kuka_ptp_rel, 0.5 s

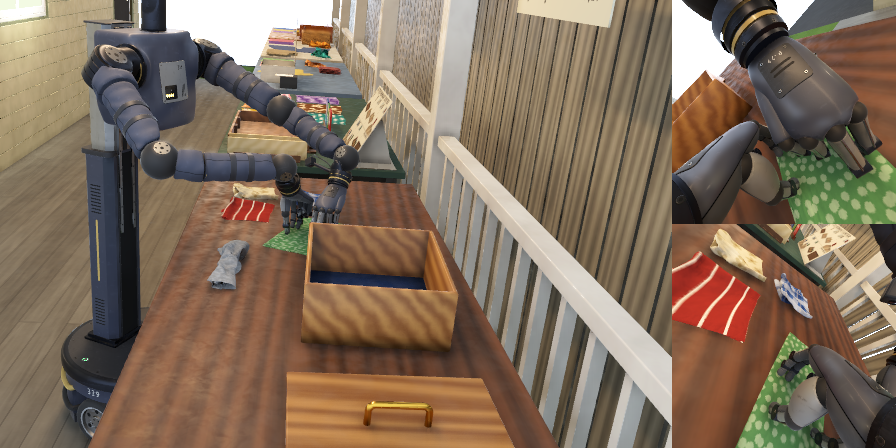R joints 53 24 -66 75 85 -64 -55, 542 -36 18, 2 -1 -100, -3 100 -1, 39, tips 15 19 124, 24 74 126, 6 74 125, -10 40 66, -21 39 59. L joints 67 -2 -74 27 101 -63 -72, 633 -33 19, -3 1 -100, -3 100 1, 39, tips 15 -20 124, 24 -74 125, 6 -74 125, -10 -40 66, -22 -39 60. Torso joints 694. Base. Camera 1338 -1705 686, -35 88 -33, 92 39 8

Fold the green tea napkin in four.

R: PTP_REL {A1 -0.19, A2 -0.16, A3 -0.01, A4 -0.45, A5 -0.01, A6 0.18, A7 -0.40}
L: PTP_REL {A1 -0.19, A2 -0.91, A3 0.32, A4 -2.02, A5 0.14, A6 0.01, A7 -1.37}
L: GRIP(39.4)
